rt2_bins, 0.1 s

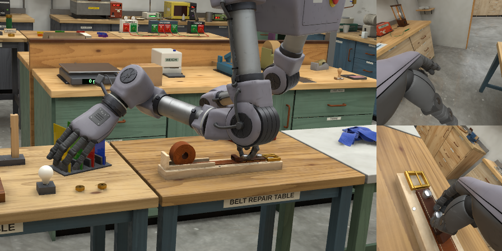R 324 -415 56, 0 -1 -100, -99 -11 0, 15, tips 17 32 124, 22 61 126, 5 64 125, -12 43 55, -28 40 50. L 328 412 247, 48 9 -87, 17 -98 0, 96, tips 15 12 123, 26 -105 124, 5 -106 125, -16 -106 122, -40 -102 103. Base. Camera -663 1326 682, 56 -79 -26, -80 -59 6

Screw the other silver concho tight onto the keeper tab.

0 128 128 128 128 128 128 252 129 124 129 128 131 129 128 130 128 128 128 128 128 128 128 128 128 128 128 128 128 0 128 128 128 128 128 128 128 128 128 128 128 128 128 128 128 128 128 128
